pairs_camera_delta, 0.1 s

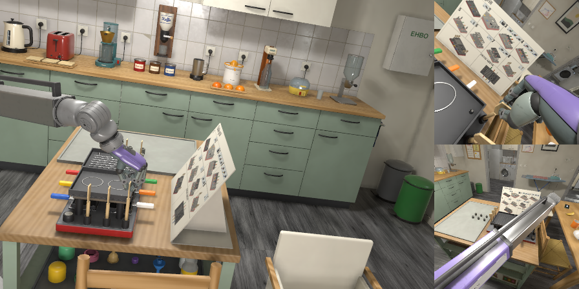R -247 118 1167, -17 92 35, 97 10 23, 0, tips 15 39 122, 23 55 121, 6 53 123, -8 29 65, -17 31 57. Base. Camera 1580, 17 -92 -34

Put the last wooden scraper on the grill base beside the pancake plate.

position x=-2 y=+11 z=+4 grip=+1 thumb thumb_x=+1 thumb_y=+9 thumb_z=-3 index index_x=+0 index_y=-3 index_z=-1 middle middle_x=+0 middle_y=-6 middle_z=-3 ring ring_x=-1 ring_y=+0 ring_z=-2 little little_x=+1 little_y=+0 little_z=+1 | base forward=+0 left=+0 turn_left=+0.0
